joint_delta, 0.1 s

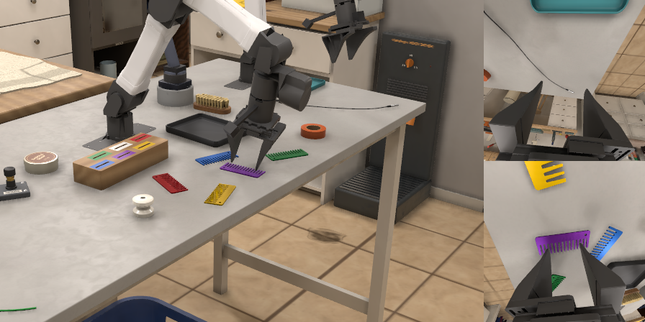R joints 5 30 90 72 85 -98, 413 -301 23, -20 7 -98, -96 -21 18, 54. L joints -6 -5 110 56 81 -18, 348 318 115, 33 -12 -94, 23 97 -4, 75. Camera 1164 -1549 626, -48 79 -38, 85 53 3

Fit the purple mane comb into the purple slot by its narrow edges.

R493484520478488528500
